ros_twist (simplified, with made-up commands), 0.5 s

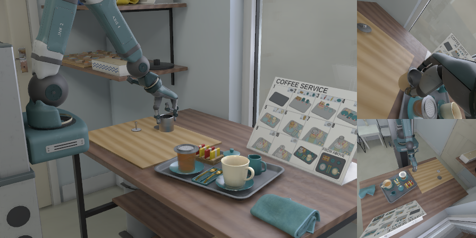R 472 1 154, 0 1 -100, 100 -4 0, 32, tips 15 13 124, 15 76 125, 6 45 63. Base. Camera -287 -1201 586, 53 79 -29, 83 -56 -2

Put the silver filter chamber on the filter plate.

twist: {linear: {x: -0.025, y: -0.215, z: 0.000}, angular: {x: 0.00, y: -0.01, z: -0.53}}
gripper: {position: 0.017}
thumb: {thumb_x: 0.000, thumb_y: 0.000, thumb_z: 0.000}
index: {index_x: 0.000, index_y: 0.000, index_z: 0.000}
middle: {middle_x: 0.000, middle_y: 0.000, middle_z: 0.000}
cmd_vel: {linear: {x: 0.000, y: 0.000}, angular: {z: 0.000}}
